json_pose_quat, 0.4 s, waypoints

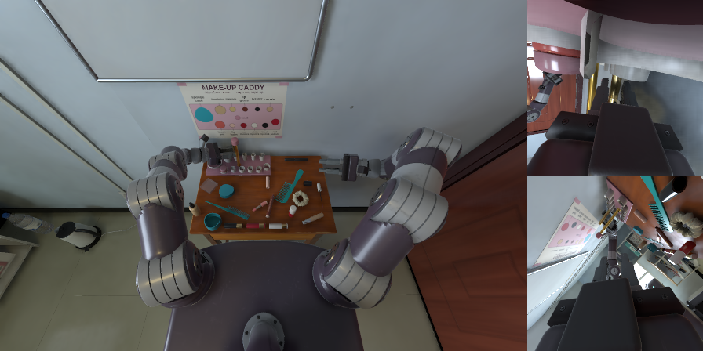R 451 -229 932, 25 94 -24, -64 -3 -77, 23. L 602 140 835, 34 -91 -25, 94 35 1, 25. Base. Head 0 57. Camera 13 0 1543, 54 0 -84, 0 -100 0
{"right": {"position": [0.451, -0.229, 0.932], "rotation": [0.603, -0.708, 0.347, 0.122], "gripper": 0.023}, "left": {"position": [0.602, 0.140, 0.835], "rotation": [0.506, 0.452, 0.647, -0.348], "gripper": 0.025}, "base": [0.000, 0.000, 0.000], "head": [0.001, 0.998]}

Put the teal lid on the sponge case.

{"left": {"position": [0.506, 0.236, 0.896], "rotation": [0.505, 0.450, 0.649, -0.347]}, "head": [0.003, 0.997]}
